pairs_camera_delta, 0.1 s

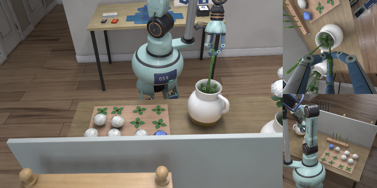R 341 -198 1127, -3 94 34, 82 -17 54, 7, tips 0 -11 146, 11 6 146, -10 6 145. Base. Camera 930, -6 -78 -63

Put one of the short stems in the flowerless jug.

position x=+0 y=+5 z=+1 rotation rx=+0.0 ry=+0.0 rz=+0.0 grip=-7 thumb thumb_x=+2 thumb_y=+17 thumb_z=-10 index index_x=-23 index_y=-14 index_z=-17 middle middle_x=+18 middle_y=-9 middle_z=-11
